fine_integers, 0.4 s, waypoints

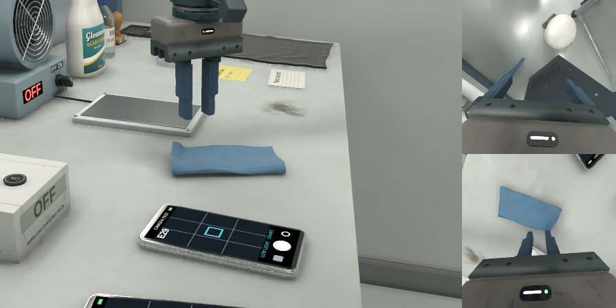R 402 -698 75, -3 1 -100, 100 -1 -3, 25. L 724 239 95, 0 0 -100, 0 100 0, 110. Camera 771 -126 314, -55 -73 -41, -81 58 7
40175,-69818,7454,-22105,-21898,251,2451,72437,23904,9534,4,-31392,-34,11000

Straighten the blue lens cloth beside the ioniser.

37618,-69485,5792,-12869,-28553,141,2451,72422,23939,9554,2,-31409,-25,11000
